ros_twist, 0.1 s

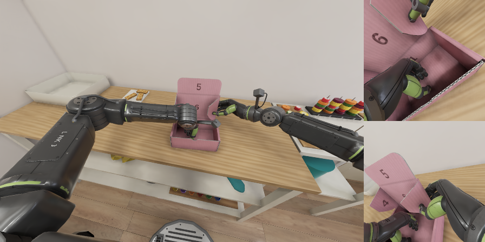R 567 -79 140, -2 88 -47, 100 2 0, 22, tips 15 34 121, 21 70 124, 4 73 124, -13 74 122, -28 76 109. L 492 11 20, -13 1 -99, -99 11 13, 25, tips 15 -28 124, 21 -68 126, 4 -67 126, -13 -67 122, -27 -69 109. Base. Head 8 43. Camera 101 10 496, 73 10 -68, 14 -99 0

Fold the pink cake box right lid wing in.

right_twist: {linear: {x: 0.014, y: 0.029, z: -0.004}, angular: {x: 0.00, y: 0.00, z: 0.00}}
right_gripper: {position: 0.021}
right_thumb: {thumb_x: -0.010, thumb_y: -0.018, thumb_z: 0.005}
right_index: {index_x: 0.000, index_y: 0.000, index_z: 0.000}
right_middle: {middle_x: 0.000, middle_y: 0.000, middle_z: 0.000}
right_ring: {ring_x: 0.000, ring_y: -0.018, ring_z: 0.000}
right_little: {little_x: 0.000, little_y: -0.018, little_z: 0.000}
left_twist: {linear: {x: 0.000, y: 0.000, z: 0.000}, angular: {x: 0.00, y: 0.00, z: 0.00}}
left_gripper: {position: 0.034}
left_thumb: {thumb_x: 0.000, thumb_y: 0.000, thumb_z: 0.000}
left_index: {index_x: 0.000, index_y: 0.000, index_z: 0.000}
left_middle: {middle_x: 0.000, middle_y: 0.012, middle_z: 0.000}
left_ring: {ring_x: 0.000, ring_y: 0.000, ring_z: 0.000}
left_little: {little_x: 0.000, little_y: 0.000, little_z: 0.000}
cmd_vel: {linear: {x: 0.000, y: 0.000}, angular: {z: 0.00}}
head: {pan: 0.00, tilt: 0.00}
